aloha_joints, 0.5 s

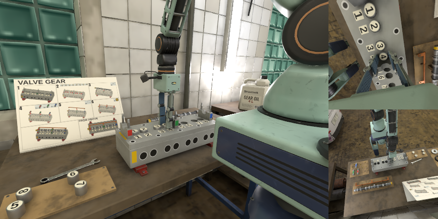R joints -21 29 -15 123 15 29 -95, 424 58 943, 0 0 -100, 100 0 0, 37. Torso joints 439. Base. Camera -89 393 1159, 81 -52 -27, -53 -85 2
[-0.370, 0.510, -0.257, 2.148, 0.256, 0.514, -1.652, 0.27, 0.439, 0.000, 0.000, 0.000]

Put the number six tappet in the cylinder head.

[-0.494, 0.344, -0.300, 2.103, 0.151, 0.718, -1.476, 0.29, 0.439, 0.000, 0.000, 0.000]
